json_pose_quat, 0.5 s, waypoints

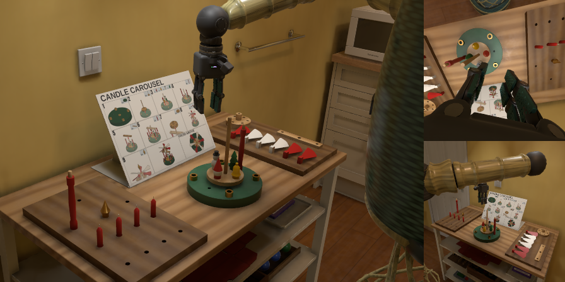R 657 -268 290, 0 1 -100, 68 74 1, 38. Base. Camera 143 893 752, 36 -84 -41, -91 -41 6
{"arm": {"position": [0.657, -0.268, 0.290], "rotation": [0.001, 0.363, 0.932, 0.003], "gripper": 0.038}, "base": [0.000, 0.000, 0.000]}

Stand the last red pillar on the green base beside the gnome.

{"arm": {"position": [0.747, -0.098, 0.264], "rotation": [0.002, 0.180, 0.984, 0.003]}}
